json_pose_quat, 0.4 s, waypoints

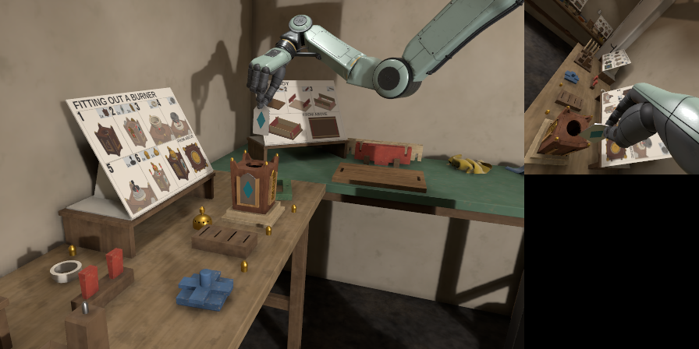R 674 -175 328, 22 7 -97, 45 88 16, 0, tips 20 47 148, 22 64 150, 8 54 76, -14 51 67. Base. Camera 442 909 455, 19 -94 -30, -98 -21 2
{"arm": {"position": [0.674, -0.175, 0.328], "rotation": [0.097, 0.239, 0.964, 0.061], "gripper": 0.000, "thumb": [0.020, 0.047, 0.148], "index": [0.022, 0.064, 0.150], "middle": [0.008, 0.054, 0.076], "ring": [-0.014, 0.051, 0.067]}, "base": [0.000, 0.000, 0.000]}

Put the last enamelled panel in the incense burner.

{"arm": {"position": [0.668, -0.184, 0.255], "rotation": [0.087, 0.128, 0.985, 0.074], "thumb": [0.021, 0.061, 0.143], "index": [0.024, 0.050, 0.145], "middle": [0.008, 0.053, 0.076], "ring": [-0.014, 0.051, 0.068]}, "base": [0.000, 0.000, -0.001]}
